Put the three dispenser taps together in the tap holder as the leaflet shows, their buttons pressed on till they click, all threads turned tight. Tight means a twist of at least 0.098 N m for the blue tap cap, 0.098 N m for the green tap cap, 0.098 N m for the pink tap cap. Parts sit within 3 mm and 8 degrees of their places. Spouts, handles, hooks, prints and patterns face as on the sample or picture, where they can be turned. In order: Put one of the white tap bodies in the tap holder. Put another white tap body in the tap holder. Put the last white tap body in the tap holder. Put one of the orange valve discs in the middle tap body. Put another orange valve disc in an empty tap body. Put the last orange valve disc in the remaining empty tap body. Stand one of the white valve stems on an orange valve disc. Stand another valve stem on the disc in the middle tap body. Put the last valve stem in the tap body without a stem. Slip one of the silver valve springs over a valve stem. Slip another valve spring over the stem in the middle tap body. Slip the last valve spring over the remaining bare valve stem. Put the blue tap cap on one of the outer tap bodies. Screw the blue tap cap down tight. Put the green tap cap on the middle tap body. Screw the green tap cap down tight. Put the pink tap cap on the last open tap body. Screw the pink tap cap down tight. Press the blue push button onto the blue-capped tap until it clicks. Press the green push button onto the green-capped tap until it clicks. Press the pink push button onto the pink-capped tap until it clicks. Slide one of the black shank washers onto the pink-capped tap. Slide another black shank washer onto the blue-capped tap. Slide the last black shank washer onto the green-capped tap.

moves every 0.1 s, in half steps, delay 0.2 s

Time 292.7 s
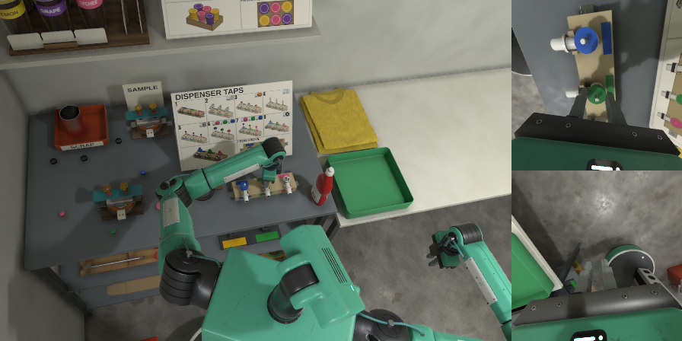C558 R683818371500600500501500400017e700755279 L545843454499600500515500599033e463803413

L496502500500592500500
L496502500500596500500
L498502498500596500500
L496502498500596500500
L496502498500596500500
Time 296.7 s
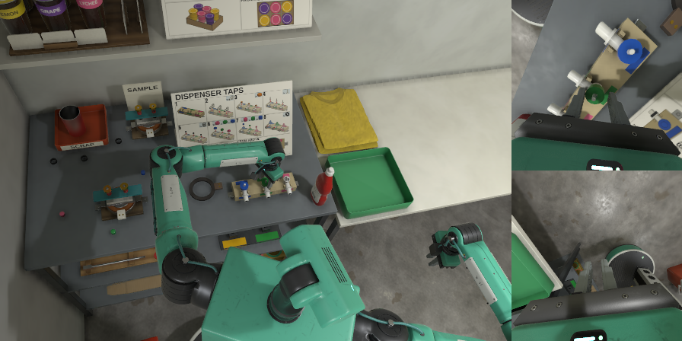C558 R683818371500600500501500400017e700755279 L545843454499600500437499578041e458774424

L498496498500450500500
L498496500500424500500
L498496498500408500500
L496498498500402500500
L496498498500400500500
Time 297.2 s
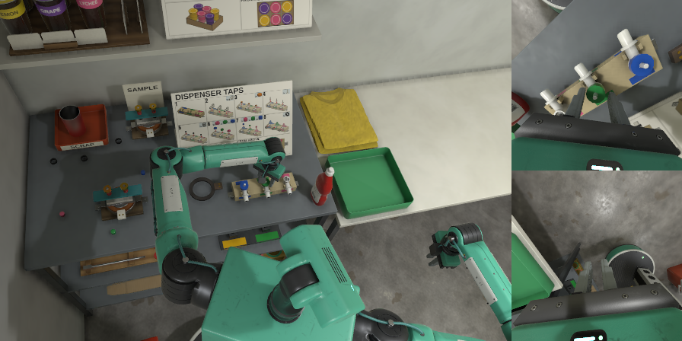C558 R683818371500600500501500400017e700755279 L545843454499600500407499537041e458775424

L498498500500398500500
L498498498500400500500
L498498498500400500500
L498498500500400500500
L498498500500400500500
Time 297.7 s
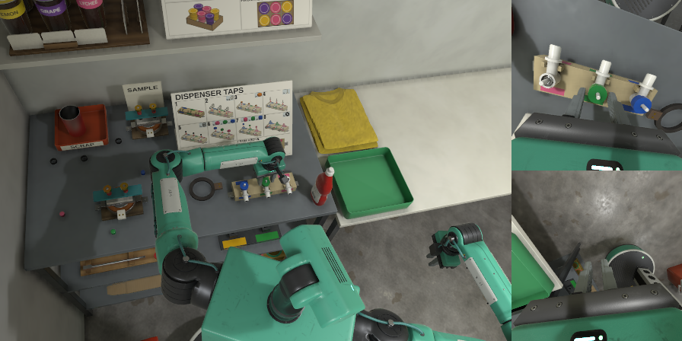C558 R683818371500600500501500400017e700755279 L545843454499600500414499450041e457779423

L498500498500404500496
L498500498500424500500
L498498500500446500500
L496498500500472500500
hold
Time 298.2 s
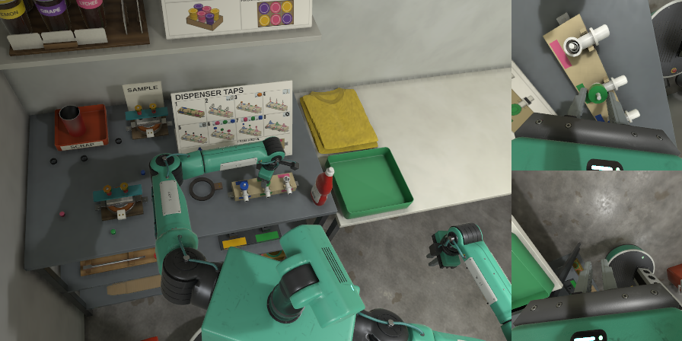C558 R683818371500600500501500400017e700755279 L545843454500600499470499405037e457782422

hold
L498498498500502500497
hold
hold
L498498498500500500494
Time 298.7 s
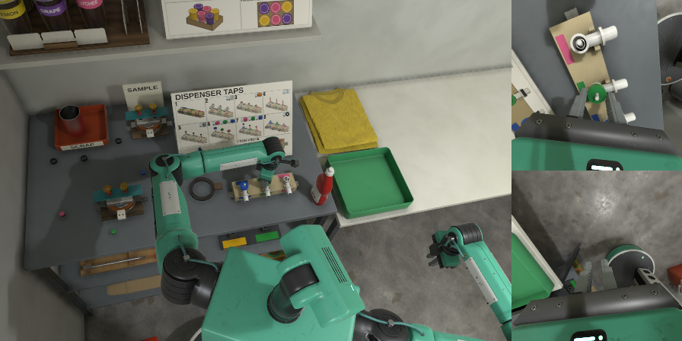C558 R683818371500600500501500400017e700755279 L545843454500600499474499404034e457782422

hold
hold
hold
L498500500500506498500
L498502500500528498500
L498506498502554500500
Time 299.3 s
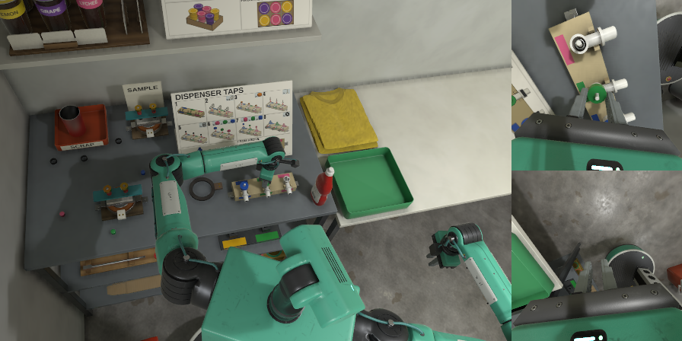C558 R683818371500600500501500400017e700755279 L545843454500600499472499404033e457782422

L498506498502578500500
L496506498500590500500
L496506500500596498500
L496506500500598500500
L496506500500598500500
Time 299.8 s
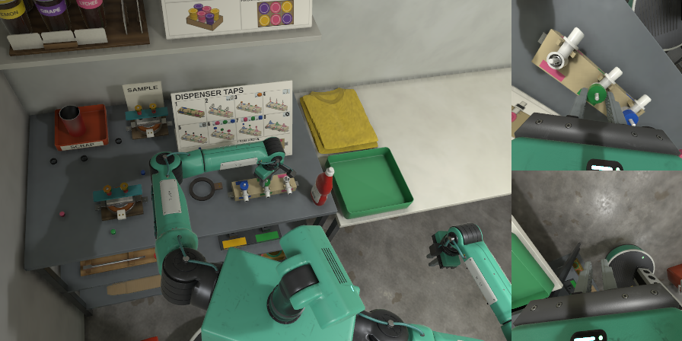C558 R683818371500600500501500400017e700755279 L545843454500600500418500442033e457779423

L498506498500598500500
L496506498500598498500
L496504498500596498500
L496506498500594498500
L496506498500582500500
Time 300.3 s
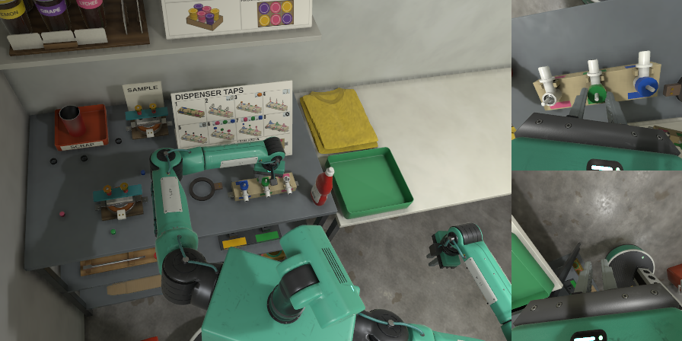C558 R683818371500600500501500400017e700755279 L545843454500600500403500525033e458776424

L496504498500564500500
L494504497500538500500
hold
hold
hold
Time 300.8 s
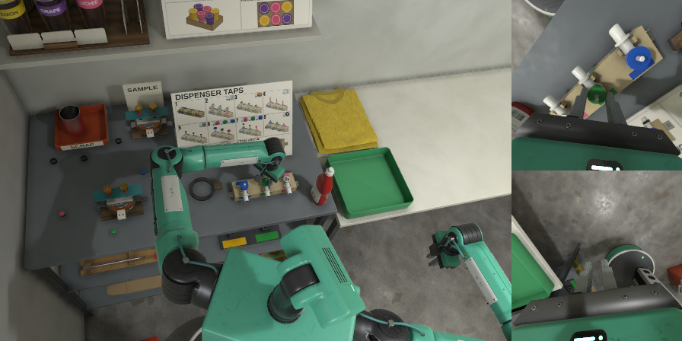C558 R683818371500600500501500400017e700755279 L545843454500600500424500566033e458774424

L498498500500500500500
hold
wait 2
L494500497500496500510
L494502497500492500509
hold
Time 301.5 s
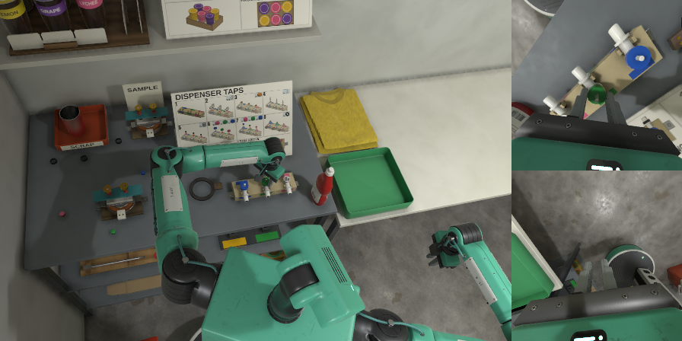C558 R683818371500600500501500400017e700755279 L545843454499600500424500565034e458774424

hold
L498498500500498500500
hold
hold
hold
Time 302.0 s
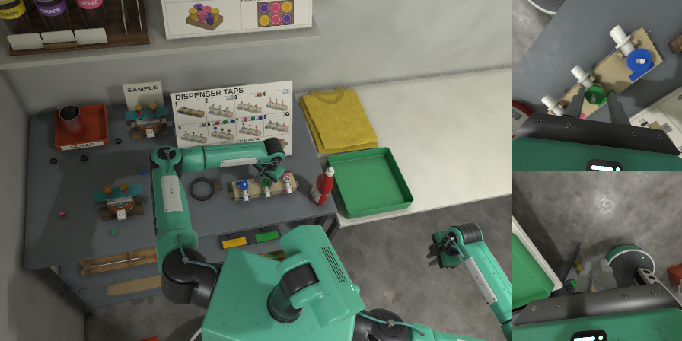C558 R683818371500600500501500400017e700755279 L545844454499600500421500562041e458775424

L496500498
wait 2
L498498498
hold
L498492498
L498480500
L494464499500498500500
L488450497500492500500
L471450491500482500507
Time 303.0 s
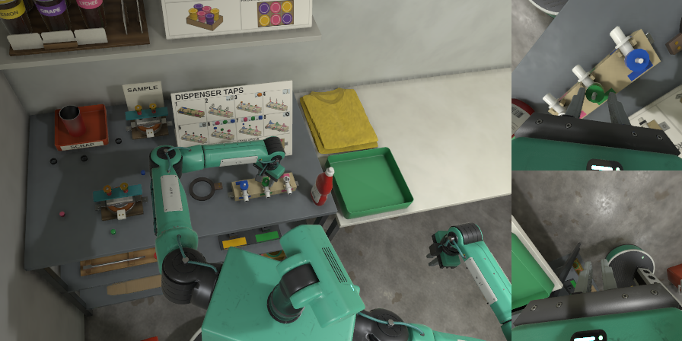C558 R683818371500600500501500400017e700755279 L544840454499600500421500561041e457773424

L443460484500472500500
L420474479500464500500
L410484478500460500500
L410492476500458500500
L412496476500460500500
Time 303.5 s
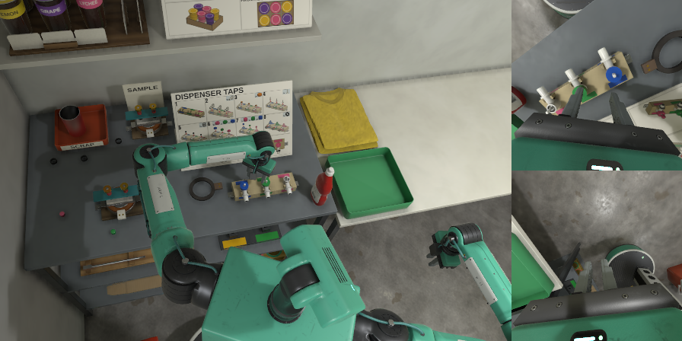C558 R683818371500600500501500400017e700755279 L530831451499600500408499539048e442769420

L412500476500460500500
L410502476498460500500
L412502476498460500500
L412502476500460500500
L412504476500460500500
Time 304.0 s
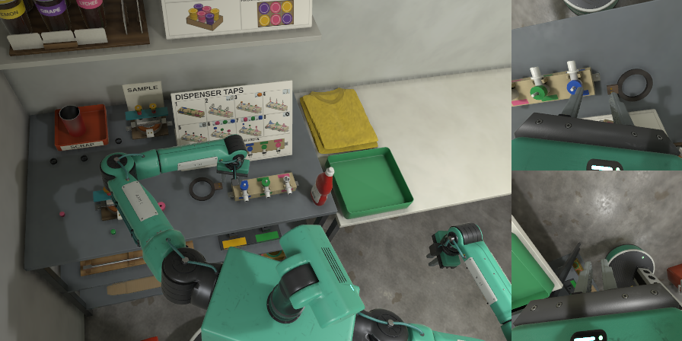C558 R683818371500600500501500400017e700755279 L507831445500600500400500503048e421768408

L412504476500460502500
L412506476500460502500
L412506478500460500500
L414508478500462500500
L412510476498460500500
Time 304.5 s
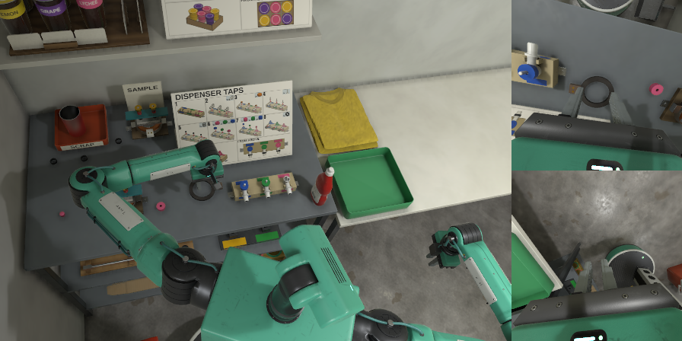C558 R683818371500600500501500400017e700755279 L484833439500600500406500467048e404764392

L414510476500460500500
L414512476500460500500
L414516476500460500500
L414520476500460500500
L424524480500464500500
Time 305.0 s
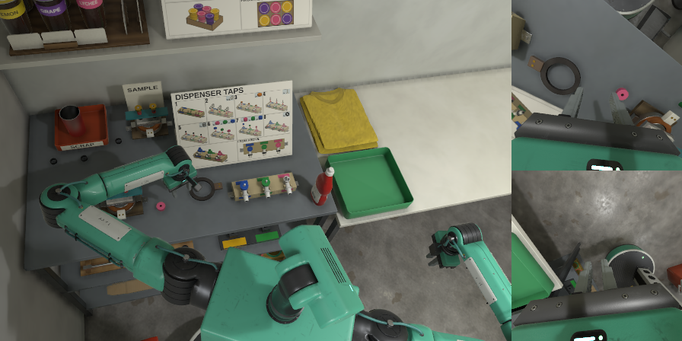C558 R683818371500600500501500400017e700755279 L461836433500600500424500435048e392759375

L437528483500468500500
L453530489500474500500
L469530493500480500500
L485524494500486500500
L494516495500490500500
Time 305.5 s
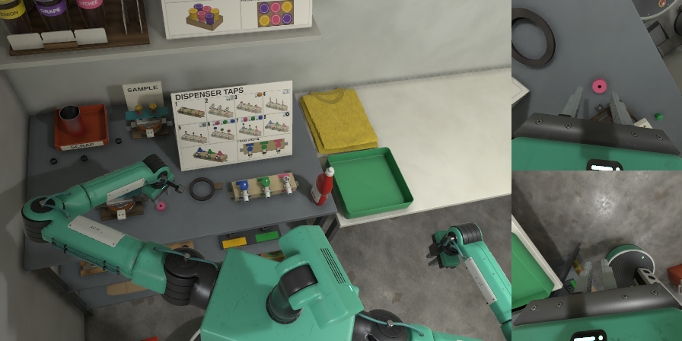C558 R683818371500600500501500400017e700755279 L446844430500600500444500417048e388755365

L498508498
hold
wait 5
L502498498
hold
hold
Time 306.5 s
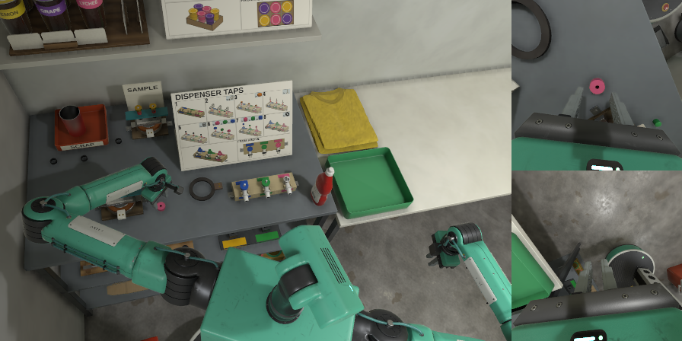C558 R683818371500600500501500400017e700755279 L445846429500600500447500415048e388755365

hold
L496506498
L496516498500500502500
L496526498
L498532498
L498530498
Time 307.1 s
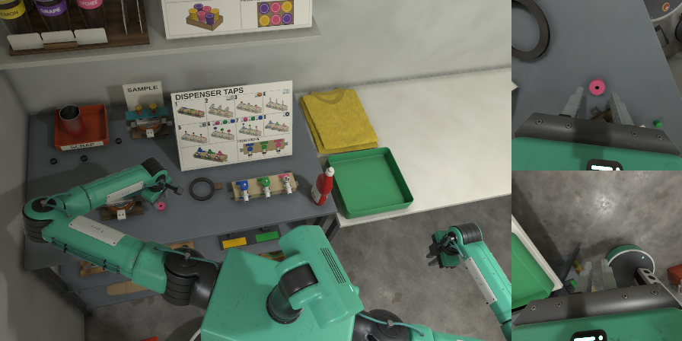C558 R683818371500600500501500400017e700755279 L445849429500600500447500415048e388756367

L498524498
L498518498
L498512498
L500506498
L500504498
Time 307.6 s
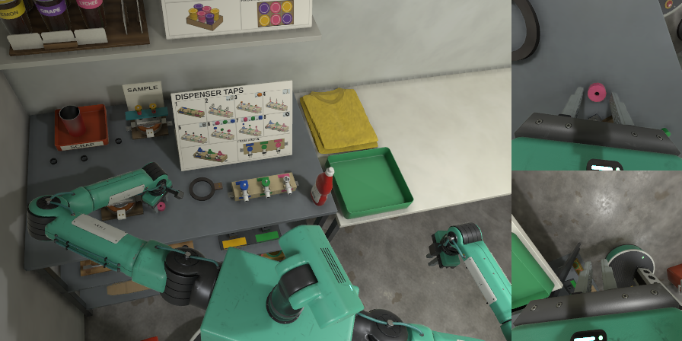C558 R683818371500600500501500400017e700755279 L445855429499600499447499415048e389758368

hold
hold
L500498498500500500480
hold
hold
